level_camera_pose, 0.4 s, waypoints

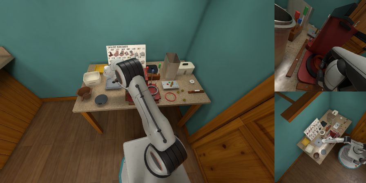R -50 742 609, 11 99 0, 98 -10 -18, 0, tips 24 54 154, 26 80 156, 9 64 89, -14 60 80, -31 59 72. Base. Camera 785, 0 77 64, 100 0 0
R488685402511599500598490482000t500500500i500500500m500500500r500500500l500500500 B500500500

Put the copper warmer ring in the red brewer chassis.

R488686404498600502598502481000t501508496i502489493l501500500
